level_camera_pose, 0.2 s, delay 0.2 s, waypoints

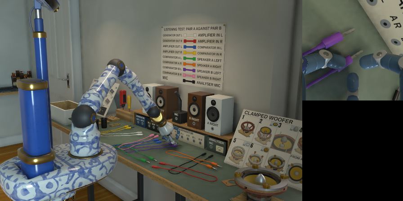R 143 608 1776, 52 80 30, 77 -30 -56, 23, tips 0 -19 133, 17 10 132, -17 10 133. Base. Camera 642, 0 20 98, 100 0 0
R536652694552580530577470444023t500500500i500500500m500500500 B500500500

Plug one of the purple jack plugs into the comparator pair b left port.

R536656694553580528576470442023 B500501500
